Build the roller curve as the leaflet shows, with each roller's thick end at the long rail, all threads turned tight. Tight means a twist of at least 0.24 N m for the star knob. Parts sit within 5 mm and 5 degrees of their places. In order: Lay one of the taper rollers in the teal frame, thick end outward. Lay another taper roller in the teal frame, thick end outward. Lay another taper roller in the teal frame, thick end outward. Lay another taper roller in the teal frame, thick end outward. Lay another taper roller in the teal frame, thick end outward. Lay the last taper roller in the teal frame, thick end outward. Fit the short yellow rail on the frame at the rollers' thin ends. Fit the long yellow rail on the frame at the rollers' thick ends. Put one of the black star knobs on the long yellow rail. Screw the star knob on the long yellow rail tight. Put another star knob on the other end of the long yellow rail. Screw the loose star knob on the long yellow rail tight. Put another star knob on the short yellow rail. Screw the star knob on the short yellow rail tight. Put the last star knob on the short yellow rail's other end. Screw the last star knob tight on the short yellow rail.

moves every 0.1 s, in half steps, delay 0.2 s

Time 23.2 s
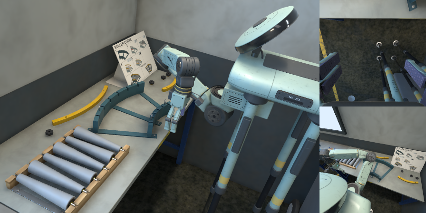C532 R542662479500600500540500591120e529628564

hold
B503503500
B512511500
B523521499
B532529499
B536532498
B536532499
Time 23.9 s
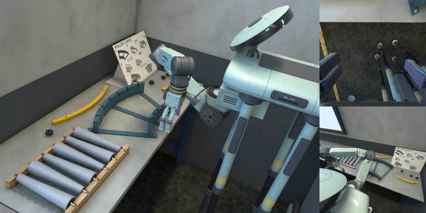C532 R532662476500600500541500591120e519628561

B531528499
B521519499
B509508499
hold
hold
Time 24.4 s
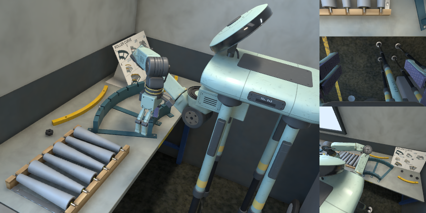C532 R515662471500600500541500591120e502628556

hold
hold
hold
R485510510500500500460
R462522523500500500460
R428542542500500500460
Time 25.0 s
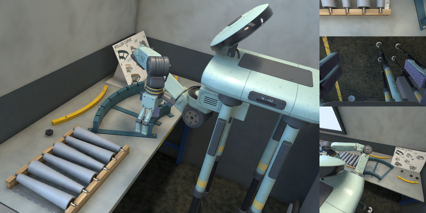C532 R516662471500600500541500591120e502629557

R401558557500500500460e506564560
R385570567500500500460e526548570
R377574573500500500460e541528570
R377572575499500502467e538522557
R375572575e523536542
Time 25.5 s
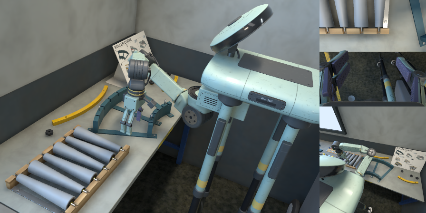C532 R491677486501600500541500591080e506641571

R378558571e520514526
R383548569e514504516
R408544555
R438552536
R468552518
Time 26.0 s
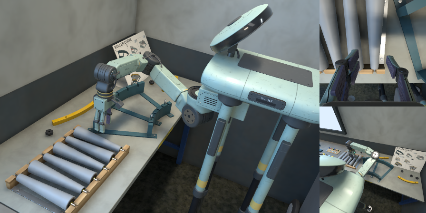C532 R463690502501600499541500591056e510646578

R488544507
R500526500
R500510500
hold
hold
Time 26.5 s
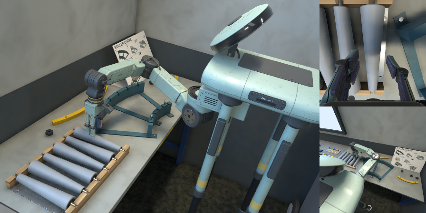C532 R458701506500600500541500591056e509651579

R501506498
R501516498
R500534500
R500546500
R500552500
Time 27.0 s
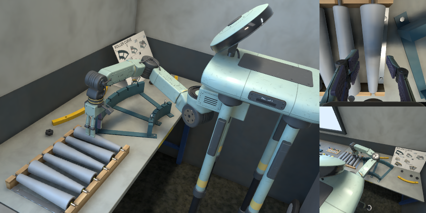C532 R457704506500600500541500591056e509652579

R500550500500498500500
R500538500
R500526500
hold
R500504500
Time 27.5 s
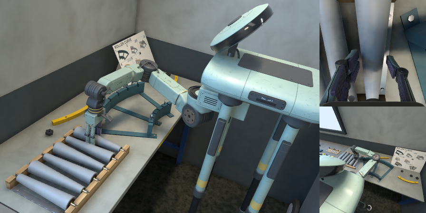C532 R457714506500600500540500592056e508657580

hold
R500500500502500501476
hold
R500500500500500500500
hold
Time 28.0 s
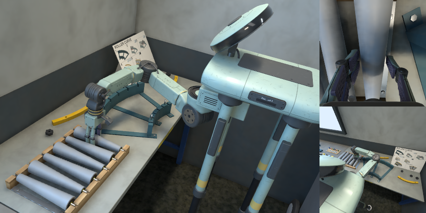C532 R457715506500600501540500592050e508657580

hold
hold
hold
hold
hold
